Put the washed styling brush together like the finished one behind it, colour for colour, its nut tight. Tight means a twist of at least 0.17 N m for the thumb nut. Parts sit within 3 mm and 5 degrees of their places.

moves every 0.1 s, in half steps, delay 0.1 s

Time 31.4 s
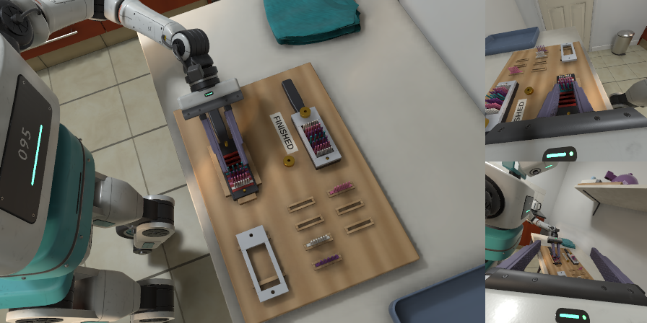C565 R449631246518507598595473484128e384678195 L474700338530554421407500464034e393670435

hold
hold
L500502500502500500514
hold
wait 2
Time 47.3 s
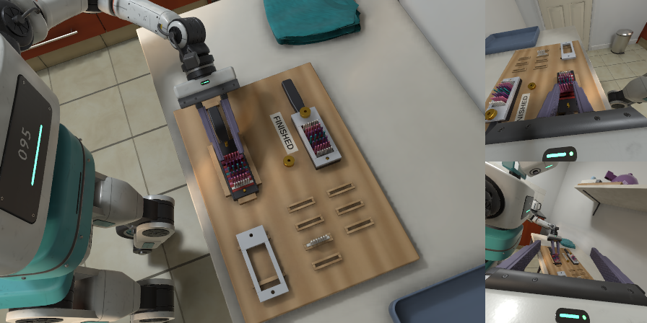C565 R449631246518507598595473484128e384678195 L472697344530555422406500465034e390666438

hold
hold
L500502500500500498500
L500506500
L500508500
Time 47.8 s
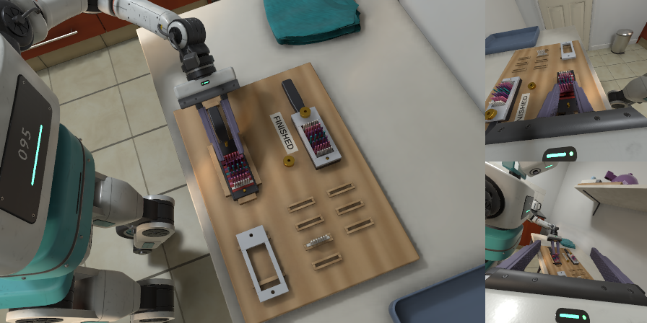C565 R449631246518507598595473484128e384678195 L471698344530554422406500465034e389667438

L500510500
L500512500
L500512500
hold
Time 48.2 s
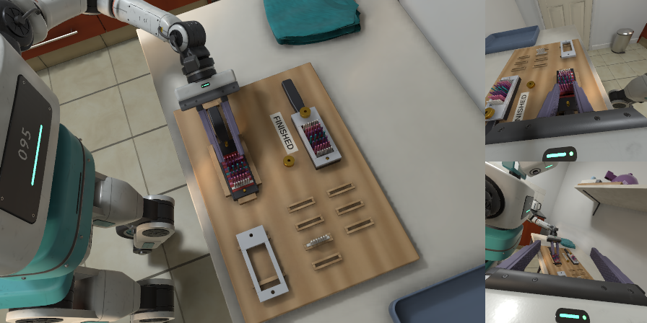C565 R449631246518507598595473484128e384678195 L472700344530554422407501465034e389667438

hold
L500502500502500500513
hold
hold
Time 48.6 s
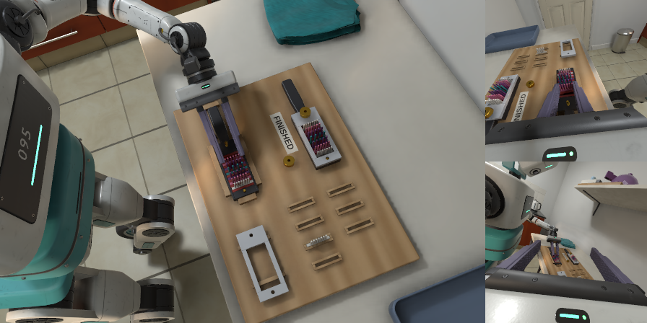C565 R449631246518507598595473484128e384678195 L472701344530555422407501464034e389667438

hold
hold
hold
hold
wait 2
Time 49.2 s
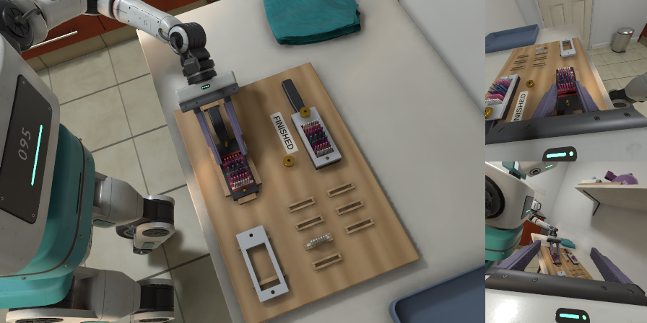C565 R449631246518507598595473484128e384678195 L472701344530555422407501465047e389667438

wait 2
L498480502
L500460502
L513444490
L529440475
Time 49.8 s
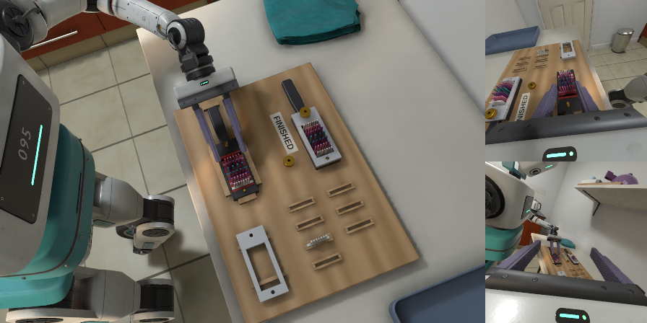C565 R449631246518507598595473484128e384678195 L472695344530555422407501464047e391666439

L547462452
L563490436
L570502427
L570504427
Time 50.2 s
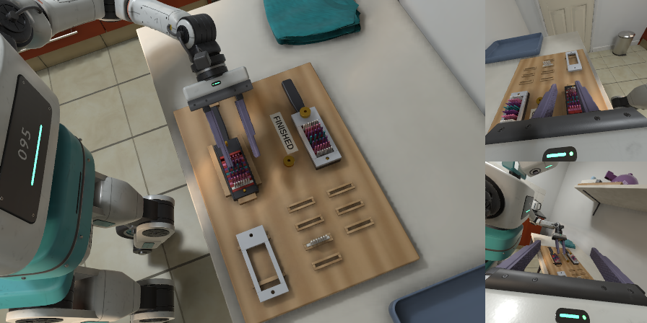C565 R449631246518507598595473484128e384678195 L483689332530555422406501465047e408672428

L570504427500498500500
L572504426
L572504426498498500500
L570506429
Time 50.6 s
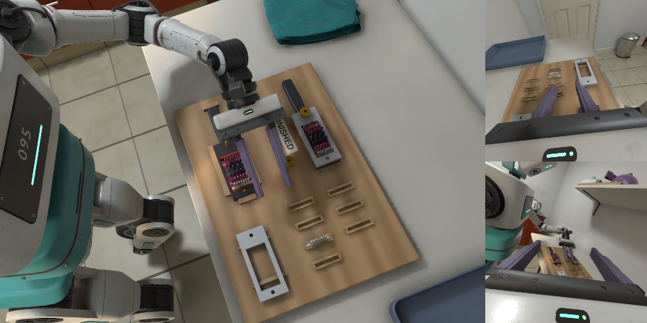C565 R449631246518507598595473484128e384678195 L498690316530555422406500465047e424674412

L569514433
L563520438
L547522452
L532520471
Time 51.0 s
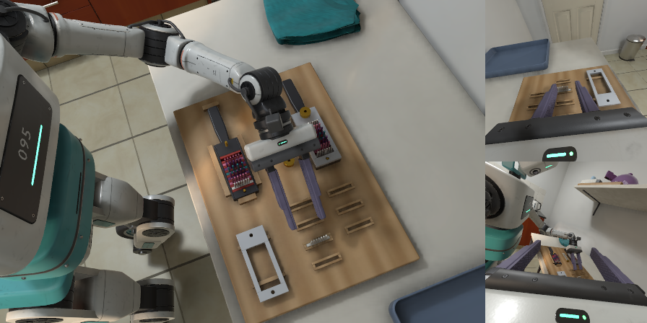C565 R449631246518507598595473484128e384678195 L512693301529554421406500465047e435673397

L516514487
hold
L500500502
hold
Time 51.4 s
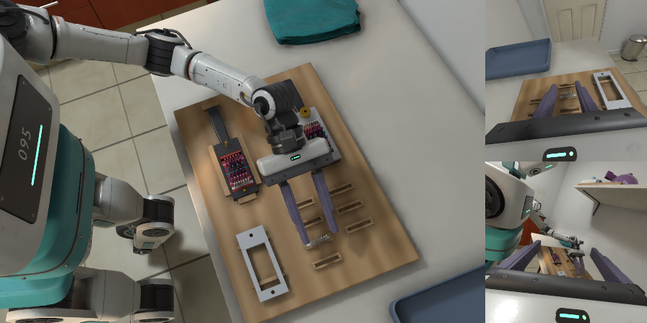C565 R449631246518507598595473484128e384678195 L515695299530554422407500464047e435673395

hold
hold
L500518502
L500536502
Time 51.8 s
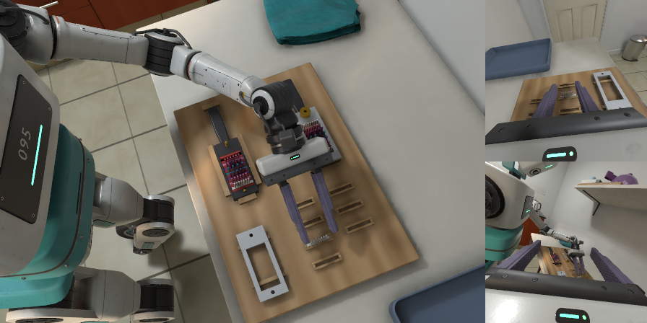C565 R449631246518507598595473484128e384678195 L515696299530554422407500464047e435673395

L500540500
L500532500
L500518500
hold
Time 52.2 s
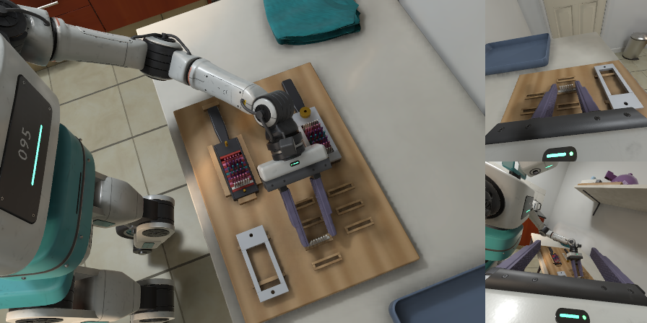C565 R449631246518507598595473484128e384678195 L515703299530554422407500464047e433676394

hold
L498500502500500500483
hold
L500500500
hold
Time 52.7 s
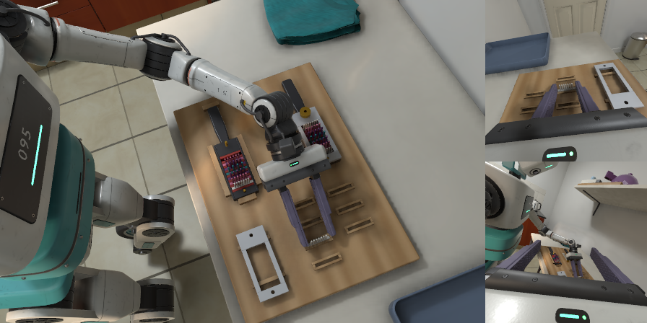C565 R449631246518507598595473484128e384678195 L515703299530554422407500464046e433676394

hold
hold
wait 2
L500480500
L498458502
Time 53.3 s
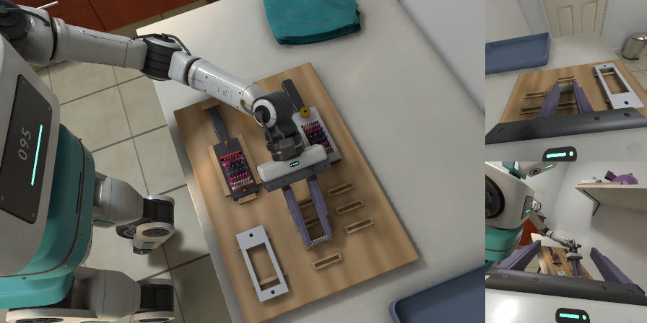C565 R449631246518507598595473484128e384678195 L515701299530554422407500464034e434675395

L492438513
L480432529
L460454553e476498552
L444484573e452510568
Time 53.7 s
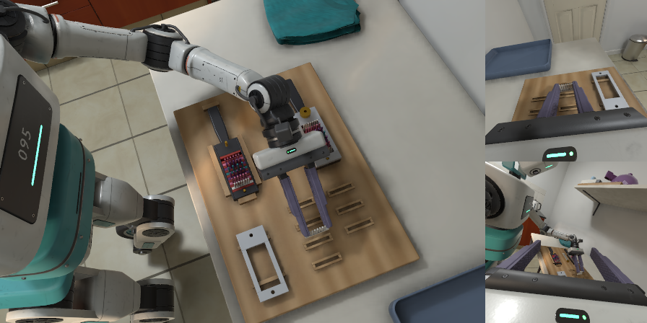C565 R449631246518507598595473484128e384678195 L512689304531554422407500464034e432672403

L438500584e439510576
L438502584e435504575
L438502582
L436502583
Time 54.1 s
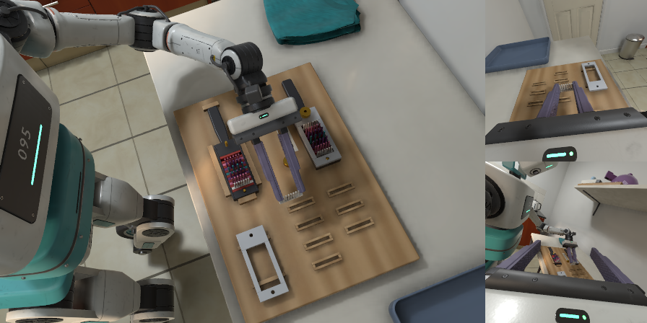C565 R449631246518507598595473484128e384678195 L499689322531554422407501463034e418673419

L436502585
L438502584
L438502582
L435506575
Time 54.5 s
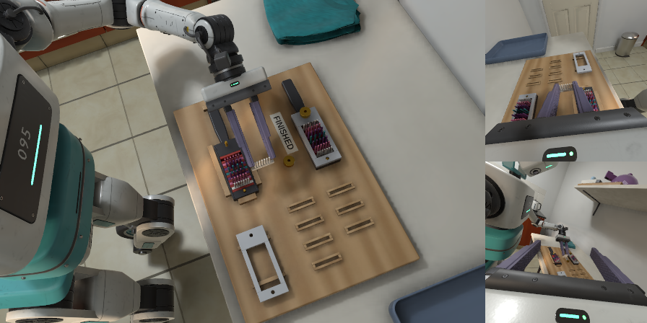C565 R449631246518507598595473484128e384678195 L485689340531554422407501464034e400668434

L434522545
L439536513
L461540494
L482536489
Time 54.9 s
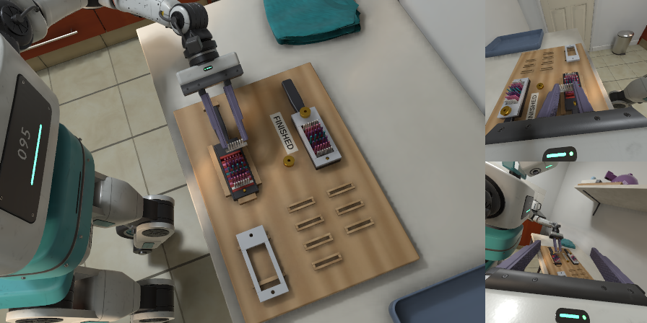C565 R449631246518507598595473484128e384678195 L472694348531554422407500464034e387664440

L495522493
L500508498
hold
hold
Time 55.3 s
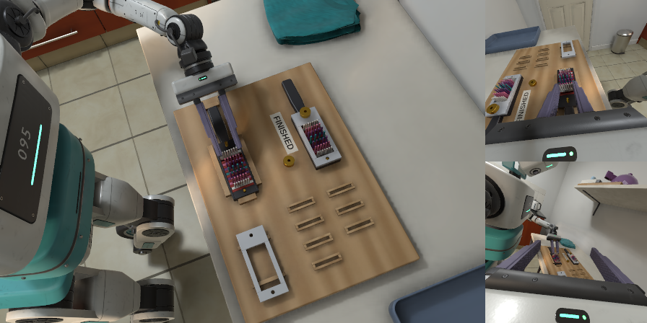C565 R449631246518507598595473484128e384678195 L470698347530554422407500464034e387665440

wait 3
L500502498
L500506498
L500510500
L500512500
L500512500
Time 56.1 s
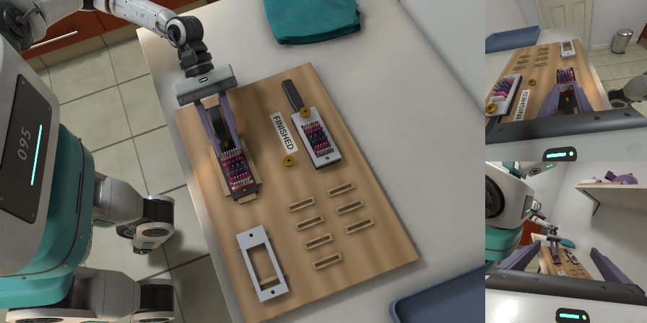C565 R449631246518507598595473484128e384678195 L470699346530554422407500464034e386666439

L500512500
L500514500
hold
hold
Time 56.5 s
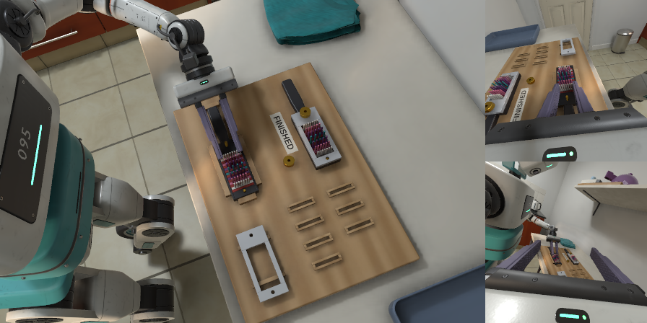C565 R449631246518507598595473484128e384678195 L470701346530554422407500464034e386666439

hold
hold
L500500500500500502513
hold
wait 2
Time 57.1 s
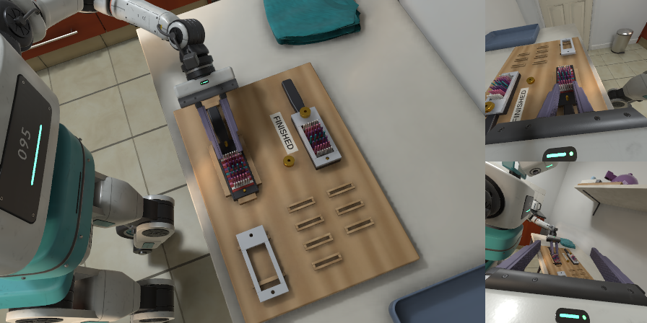C565 R449631246518507598595473484128e384678195 L470701346530555422407500464044e387666439

hold
hold
hold
hold
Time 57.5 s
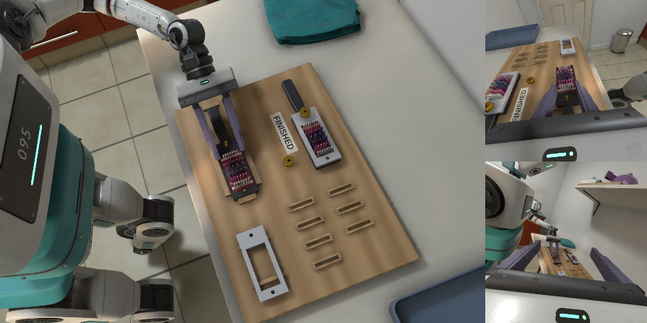C565 R449631246518507598595473484128e384678195 L470701346530555422407499464047e387666439

hold
hold
hold
hold
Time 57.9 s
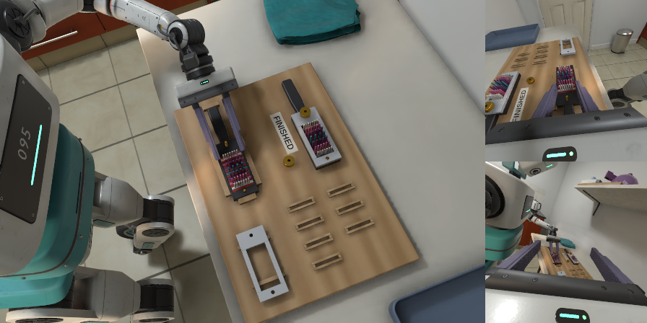C565 R449631246518507598595473484128e384678195 L470701346530555422407500464047e387666439

L499478504
L498458500500500500528
L507458469
L519470428502500500500
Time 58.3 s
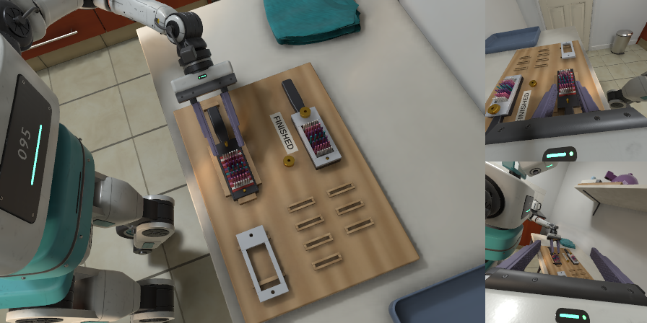C565 R449631246518507598595473484128e384678195 L471695344530555422407500464047e389665439

L526482405
L529494398504500501500
L529500396
L528500394502500500500
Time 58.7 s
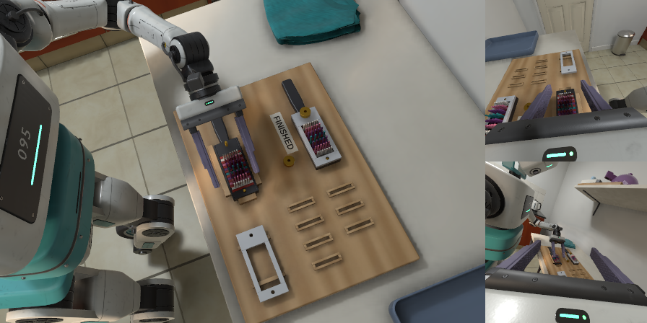C565 R449631246518507598595473484128e384678195 L477692322529557423407500464075e407675426

L528500394502500500500
L529502396504500501500
L529504398
L526506403502498500500
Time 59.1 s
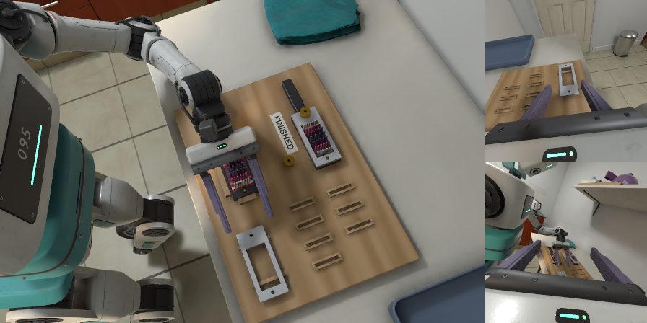C565 R449631246518507598595473484128e384678195 L483693299528559424406500465075e422680407

L521510426
L513510451
L507506479
L501502494
